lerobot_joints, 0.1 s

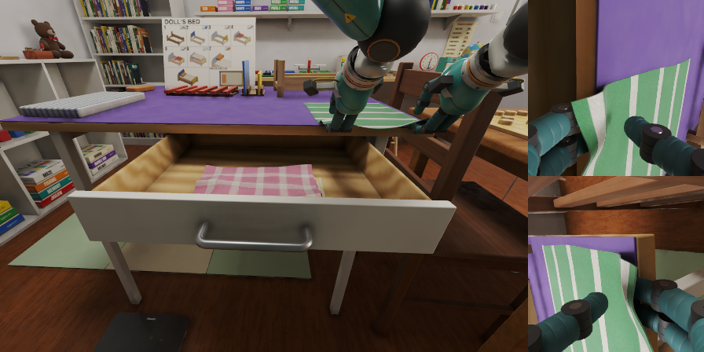R joints 97 79 -87 105 28 -47 -92, 678 -309 804, 79 -4 -62, -62 3 -79, 15, tips 0 -15 145, 12 15 146, -12 21 147. L joints 129 10 -114 66 -126 59 109, 677 -125 803, 79 0 -61, 61 1 79, 16, tips 0 15 145, 12 -18 147, -12 -18 147. Torso joints 368. Base. Head 3 29. Camera 184 5 916, 88 4 -48, 5 -100 0
{"right_j1.pos": 97.0, "right_j2.pos": 78.8, "right_j3.pos": -87.3, "right_j4.pos": 105.1, "right_j5.pos": 27.6, "right_j6.pos": -46.6, "right_j7.pos": -92.0, "right_grip.pos": 12, "right_thumb_x.pos": 0.0, "right_thumb_y.pos": -14.7, "right_thumb_z.pos": 145.2, "right_index_x.pos": 11.5, "right_index_y.pos": 15.1, "right_index_z.pos": 146.3, "right_middle_x.pos": -11.5, "right_middle_y.pos": 20.6, "right_middle_z.pos": 146.7, "left_j1.pos": 128.7, "left_j2.pos": 10.0, "left_j3.pos": -114.4, "left_j4.pos": 66.0, "left_j5.pos": -125.8, "left_j6.pos": 58.5, "left_j7.pos": 109.5, "left_grip.pos": 13, "left_thumb_x.pos": 0.0, "left_thumb_y.pos": 14.9, "left_thumb_z.pos": 145.2, "left_index_x.pos": 11.5, "left_index_y.pos": -18.1, "left_index_z.pos": 146.9, "left_middle_x.pos": -11.5, "left_middle_y.pos": -18.1, "left_middle_z.pos": 146.7, "t1.pos": 367.9, "forward.pos": 0.0, "left.pos": 0.0, "turn_left.pos": 0.0, "pan.pos": 2.9, "tilt.pos": 28.7}

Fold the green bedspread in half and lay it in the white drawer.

{"right_j1.pos": 96.9, "right_j2.pos": 78.7, "right_j3.pos": -87.3, "right_j4.pos": 105.0, "right_j5.pos": 27.6, "right_j6.pos": -46.6, "right_j7.pos": -92.0, "right_grip.pos": 8, "right_thumb_x.pos": 0.0, "right_thumb_y.pos": -10.6, "right_thumb_z.pos": 145.2, "right_index_x.pos": 11.5, "right_index_y.pos": 11.1, "right_index_z.pos": 146.3, "right_middle_x.pos": -11.5, "right_middle_y.pos": 20.8, "right_middle_z.pos": 146.7, "left_j1.pos": 128.7, "left_j2.pos": 10.0, "left_j3.pos": -114.4, "left_j4.pos": 65.8, "left_j5.pos": -125.8, "left_j6.pos": 58.5, "left_j7.pos": 109.5, "left_grip.pos": 10, "left_thumb_x.pos": 0.0, "left_thumb_y.pos": 10.9, "left_thumb_z.pos": 145.2, "left_index_x.pos": 11.5, "left_index_y.pos": -18.2, "left_index_z.pos": 147.5, "left_middle_x.pos": -11.5, "left_middle_y.pos": -18.9, "left_middle_z.pos": 146.5, "t1.pos": 367.9, "forward.pos": 0.0, "left.pos": -0.1, "turn_left.pos": 0.0, "pan.pos": 2.9, "tilt.pos": 28.5}
